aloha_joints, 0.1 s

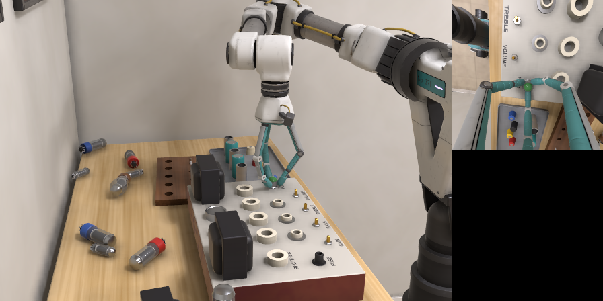R joints 118 50 -108 127 -80 82 -86, 371 -135 82, -1 0 -100, 94 -33 -1, 19, tips 0 -14 199, 13 7 199, -16 10 199. Torso joints 267. Base. Camera 599 983 570, -10 -93 -34, -99 11 -1
[2.053, 0.877, -1.879, 2.225, -1.390, 1.423, -1.503, 0.11, 0.000, -0.014, 0.199, 0.013, 0.007, 0.199, -0.016, 0.010, 0.199, 0.267, 0.000, 0.000, 0.000]

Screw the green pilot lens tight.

[2.081, 0.875, -1.909, 2.232, -1.387, 1.402, -0.909, 0.02, 0.000, -0.003, 0.195, -0.003, 0.000, 0.193, -0.001, 0.000, 0.193, 0.268, 0.000, 0.000, 0.000]
